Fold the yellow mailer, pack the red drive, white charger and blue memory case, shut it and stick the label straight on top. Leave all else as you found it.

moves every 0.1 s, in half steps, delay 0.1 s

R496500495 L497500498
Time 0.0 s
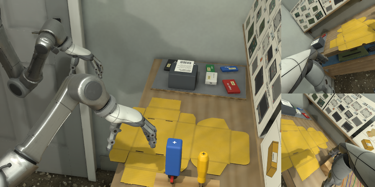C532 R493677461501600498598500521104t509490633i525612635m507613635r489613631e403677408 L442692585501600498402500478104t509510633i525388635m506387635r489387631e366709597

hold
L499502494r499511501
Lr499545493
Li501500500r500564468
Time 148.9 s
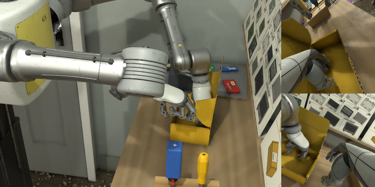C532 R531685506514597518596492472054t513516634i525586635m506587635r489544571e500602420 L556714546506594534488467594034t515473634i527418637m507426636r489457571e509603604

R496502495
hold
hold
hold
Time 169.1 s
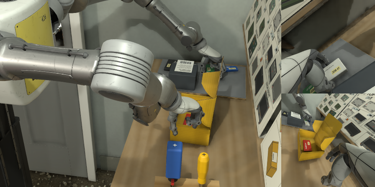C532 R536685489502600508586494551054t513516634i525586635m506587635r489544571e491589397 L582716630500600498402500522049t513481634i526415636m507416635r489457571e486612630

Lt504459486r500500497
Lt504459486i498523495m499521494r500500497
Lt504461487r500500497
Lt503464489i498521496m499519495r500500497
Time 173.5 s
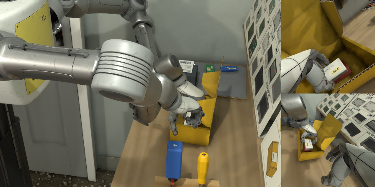C532 R536685489502600508586494551054t513516634i525586635m506587635r489544571e491589397 L551715545500600500403500526046t513480634i526418636m507418635r489453560e489630623

Lt501472493i498514497m500513496
Lt501472493
L498498499500500500500t501472493
Lt501472493m499513497
Lt501472493
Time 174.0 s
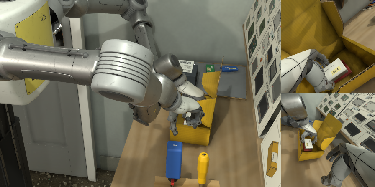C532 R536685489502600508586494551054t513516634i525586635m506587635r489544571e491589397 L551715546500600500403500526046t514480634i526418635m507418635r489453560e489630623

L497500498t501472493
Lt501475494i499512498m499511497
Lt500488498i500506499m500505499
L497502498t500501500i500499500m501500500
Lm500499500
hold
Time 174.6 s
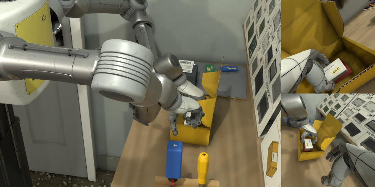C532 R536685489502600508586494551054t513516634i525586635m506587635r489544571e491589397 L551715546500600500403500526048t513481634i526417635m507417635r489453560e489630623

Lt500500499i500499500m500499500
Lt500501500i500498500m500498500
Lt499506500i500494500m500494500r500501502
Lt498509500i500492500m500492500r500503506
Lt498510500i500490500m500490500r500503507
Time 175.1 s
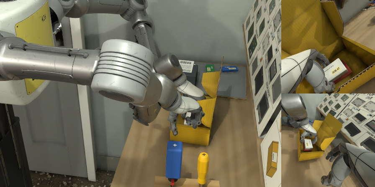C532 R536685489502600508586494551054t513516634i525586635m506587635r489544571e491589397 L551715546500600500403500526057t513486634i526412635m507412636r489454561e489630623

Lt498510500i500490500m500490500r500502507
Lt499506500r500501506
Li500497500
hold
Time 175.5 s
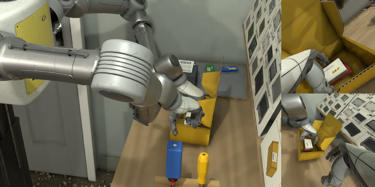C532 R536685489502600508586494551054t513516634i525586635m506587635r489544571e491589397 L551715546500600500403500526079t511496634i526401635m507402636r489457570e489630623

Lr500500501
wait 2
L497496498
L497488498
L497468498
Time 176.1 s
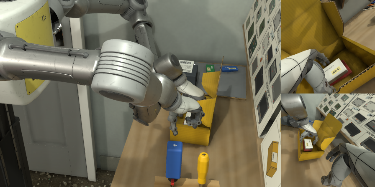C532 R536685489502600508586494551054t513516634i525586635m506587635r489544571e491589397 L551714546500600500403500526079t511496634i526401635m507401636r489457571e489630623

L495446497t500501500
L491428492
L485420487
L470434501e480442530
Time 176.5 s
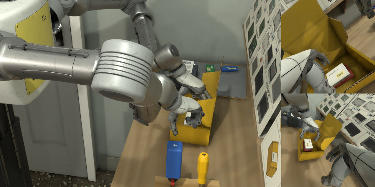C532 R536685489502600508586494551054t513516634i525586635m506587635r489544571e491589397 L550703545500600499403501526079t511497634i526401635m507401636r489457571e489624625

L451456530502500501500e458444544
L439478558e435448557
L436492573502498501500e422448561
L458496583500492500500e425448553
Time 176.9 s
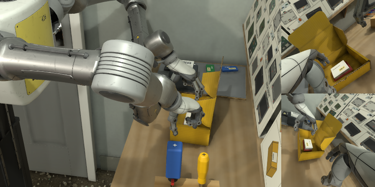C532 R536685489502600508586494551054t513516634i525586635m506587635r489544571e491589397 L540694553501600500403501525079t511497634i526401635m507401636r489457571e483614632

L488496589499486502500
L512494593501480503500
L522494597502478501500
L523492598500478500500
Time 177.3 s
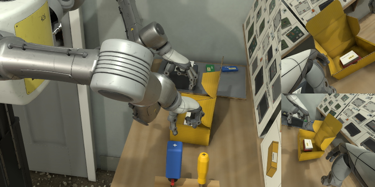C532 R536685489502600508586494551054t513516634i525586635m506587635r489544571e491589397 L539693572500600500401500515079t511497634i526401635m507401636r489457571e470606640

L525492599500478500500
L531494593503482499500
L543496587506486499500
L553498582508490498500
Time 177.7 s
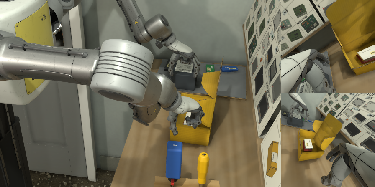C532 R536685489502600508586494551054t513516634i525586635m506587635r489544571e491589397 L545691592500600500400500501080t511497634i526401635m507401636r489457571e462599644

L559498576509492497500e511492495
L563498574511494498500
L563496574512494496500
L563498574511494495500
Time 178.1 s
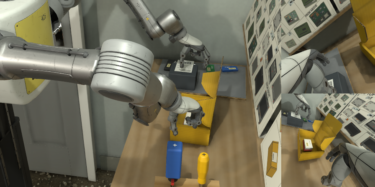C532 R536685489502600508586494551054t513516634i525586635m506587635r489544571e491589397 L558691609501600506400501496079t511497634i526401635m507401636r489457571e464597643

L562498576509494497500
L562498576511496498500
L563498574512496496500
L562498573512494496500
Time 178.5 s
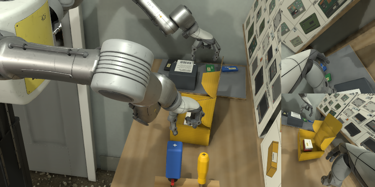C532 R536685489502600508586494551054t513516634i525586635m506587635r489544571e491589397 L572690626502599513400503492080t511497634i526401635m507401636r489457571e468599641

L562498573511494498500
Re514484536 L559498569509494497500e553526468
L554498566509494497500
L542498552509496497500
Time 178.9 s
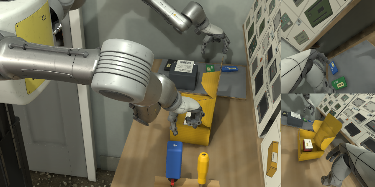C532 R536685489502600508586494551054t513516634i525586635m506587635r489544571e491589397 L585690642502598519401505488080t511497634i526401635m507401636r489457571e476602637

L526500532
L512502515
L501502503503500499500
L493502496
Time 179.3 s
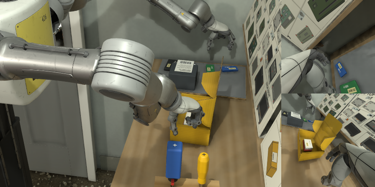C532 R536685489502600508586494551054t513516634i525586635m506587635r489544571e491588397 L592689649503598522401506487080t511497634i526401635m507401636r489457571e481605633

hold
hold
hold
L492514497t500503500i500497500m500497500
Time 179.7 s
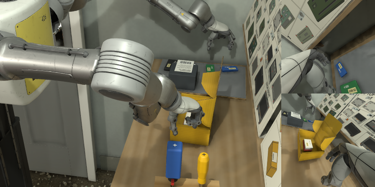C532 R536685489502600508586494551054t513516634i525586635m506587635r489544571e491588397 L592689649503597523401506487080t511497634i526401635m507401636r489457571e481605633

L496530499t499506500i500494500m500494500
L499552502t499507500i500493500m500493500
L505568503500502500500
L513574499
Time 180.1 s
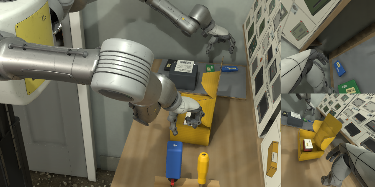C532 R536685489502600508586494551054t513516634i525586635m506587635r489544571e491588397 L593696650503597522401506488092t510503634i526395635m507395636r489457571e483609632

L524566492500502500500
L531556487
L533542484502502501500
L528528480
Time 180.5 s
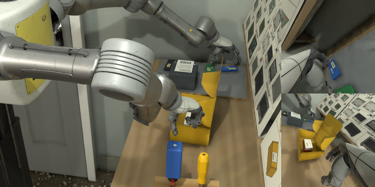C532 R536685489502600508586494551054t513516634i525586635m506587635r489544571e491588397 L600710650502598522401505489094t510504634i526394635m507394636r489457571e491620623

L520514477501502498500e547572416
L497510483e521564447
L476508489
hold
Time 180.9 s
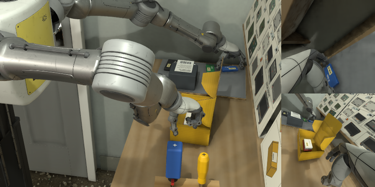C532 R536685489502600508586494551054t513516634i525586635m506587635r489544571e491588397 L606715649502598521401504490094t510504634i526394635m507394636r489457571e499631611

L478490485500500500500
hold
hold
L481494489512494496500i500501500m500501500
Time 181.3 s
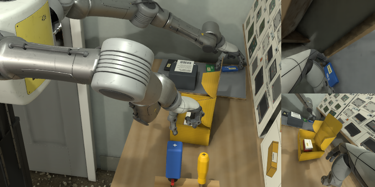C532 R536685489502600508586494551054t513516634i525586635m506587635r489544571e491588397 L606716649502598521401504490094t510504634i526394635m507394636r489457571e500632610

L481502485517494492500t501496500i500504500m500504500
L480504479t501493500i500508500m500507500
Lt502490500i500510500m500510500
Lt502488500i500510500m500511500
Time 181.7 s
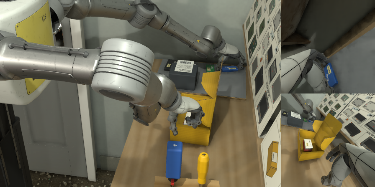C532 R536685489502600508586494551054t513516634i525586635m506587635r489544571e491588397 L606716649504596528401508488086t510501634i526400636m507399636r489457571e498633611

Lt500493501i499502500m500502500
Lt501479500i499508500m500508499r500500498
Lt502463497i499516500m499514498r500500497
Lt504452492i499522498m499520496r500500497
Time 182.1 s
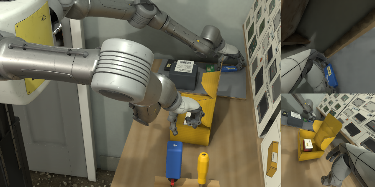C532 R536685489502600508586494551054t513516634i525586635m506587635r489544571e491588397 L606716649504596528401508488075t511497634i525405636m507406635r489457570e498633612

L482500488t503454492r500500497
Lt503454491i498525497m500518497r500500497
Lt503456492m500517497r500500497
Lt502459493i498523498m500516498r500500497
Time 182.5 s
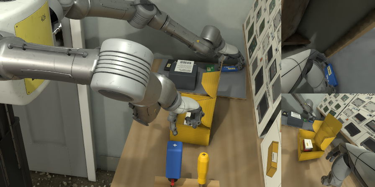C532 R535685489502600508586494551054t513516634i525586635m506587635r489544571e491588397 L606716649505596528401508488071t511494634i526405636m506408635r489457566e498634611

L477496487t502462494i498521498m500514498r500499497
L473490489500500500500t501465496i498518499m500512499r500499497
L460474495t501469496i498516499m500511498r500499497
L445456499t500472497i498515499m500511498r500499498
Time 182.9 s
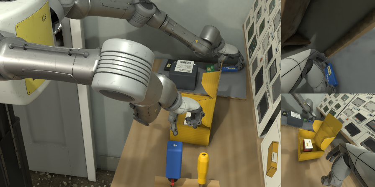C532 R536685489502600508586494551054t513516634i525586635m506587635r489544571e491588397 L606715648505596529401509488071t511494634i526404636m507408635r489456563e496633613

L430438503500500500500t500474497i498517499m500510498
L426428503498500499500t500475498r500498499
L440418500t500476498i498517500m500509499
L460418492498502503500t500477498i498516499
